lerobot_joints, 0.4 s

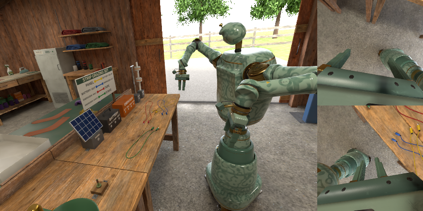R joints -25 122 24 133 120 -55 28, 374 -250 245, 14 25 -96, 66 -74 -10, 28. L joints 65 111 -63 129 119 -79 25, 317 455 245, 23 -8 -97, -30 -95 1, 110. Torso joints 352. Base. Camera 626 1020 669, -4 -92 -40, -99 8 -9
{"right_j1.pos": -25.4, "right_j2.pos": 121.6, "right_j3.pos": 24.2, "right_j4.pos": 133.3, "right_j5.pos": 119.5, "right_j6.pos": -55.4, "right_j7.pos": 28.0, "right_grip.pos": 25, "left_j1.pos": 64.8, "left_j2.pos": 111.2, "left_j3.pos": -63.2, "left_j4.pos": 129.1, "left_j5.pos": 118.7, "left_j6.pos": -78.7, "left_j7.pos": 24.9, "left_grip.pos": 100, "t1.pos": 351.7, "forward.pos": 0.0, "left.pos": 0.0, "turn_left.pos": 0.0}

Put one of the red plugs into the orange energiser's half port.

{"right_j1.pos": -43.4, "right_j2.pos": 122.4, "right_j3.pos": 31.7, "right_j4.pos": 127.1, "right_j5.pos": 111.6, "right_j6.pos": -44.2, "right_j7.pos": 7.9, "right_grip.pos": 25, "left_j1.pos": 64.8, "left_j2.pos": 111.2, "left_j3.pos": -63.2, "left_j4.pos": 129.1, "left_j5.pos": 118.7, "left_j6.pos": -78.7, "left_j7.pos": 24.8, "left_grip.pos": 100, "t1.pos": 351.7, "forward.pos": 0.0, "left.pos": 0.0, "turn_left.pos": 0.0}
